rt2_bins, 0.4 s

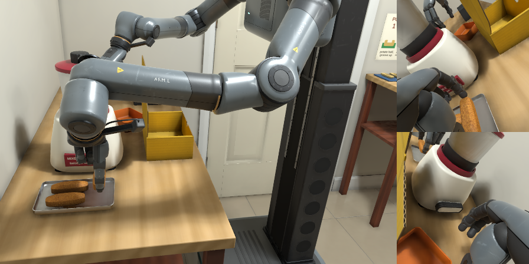R 552 -77 110, -1 0 -100, 72 69 0, 60, tips 17 9 124, 27 85 125, 6 85 125, -16 85 121. L 578 321 60, -1 -3 -100, -14 99 -3, 47, tips 16 -2 124, 27 -87 125, 6 -44 68, -13 -41 60. Base. Camera 518 987 462, -21 -88 -42, -98 20 5

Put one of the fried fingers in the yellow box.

0 128 128 128 128 128 128 96 128 128 128 128 128 128 128 128 128 128 128 128 83 126 175 128 126 126 171 128 128 128 128 128 128 128 128 128 128 128 128 128 128 128
